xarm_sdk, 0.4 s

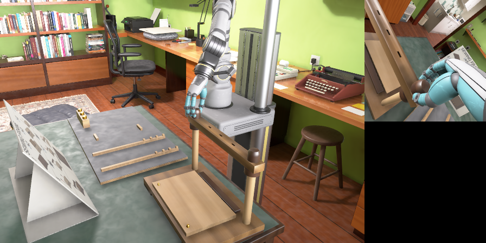R 358 301 246, 0 0 -100, 93 36 0, 25, tips 13 21 104, 20 58 105, 6 58 105. Base. Camera 830 1055 620, -44 -79 -42, -87 49 0
arm.set_servo_cartesian([358.2, 301.3, 245.9, 179.9, -0.1, 110.8])
arm.set_gripper_position(267)
arm.move_thumb(12.9, 20.5, 104.2)
arm.move_index(19.9, 58.4, 105.1)
arm.move_middle(5.6, 58.5, 105.2)
base.move(0.0, 0.0, 0.0)

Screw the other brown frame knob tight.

arm.set_servo_cartesian([358.1, 301.7, 245.8, 180.2, -0.1, 93.3])
arm.set_gripper_position(79)
arm.move_thumb(14.8, 39.1, 99.0)
arm.move_index(19.0, 50.7, 103.5)
arm.move_middle(4.6, 50.7, 102.3)
base.move(0.0, -0.1, 0.0)
